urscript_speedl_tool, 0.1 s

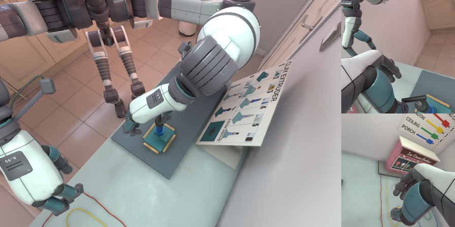R -216 430 42, 0 100 0, 48 0 -88, 32, tips 21 32 153, 34 84 155, 9 85 155. L -33 445 202, 0 100 0, 94 0 35, 64, tips 21 -14 153, 34 -98 155, 9 -99 155. Camera 689, 5 88 47, 100 -6 0

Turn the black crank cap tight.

speedl(in_tool([0.001, 0.000, 0.000, 0.00, 0.00, 0.00]), a=5) # right
rq_move(187) # right
set_thumb([0.000, 0.000, 0.000]) # right
set_index([0.000, 0.000, 0.000]) # right
set_middle([0.000, 0.000, 0.000]) # right
speedl(in_tool([0.023, -0.061, 0.001, 0.00, 0.03, -0.13]), a=5) # left
rq_move(125) # left
set_thumb([0.000, 0.000, 0.000]) # left
set_index([0.000, 0.000, 0.000]) # left
set_middle([0.000, 0.000, 0.000]) # left
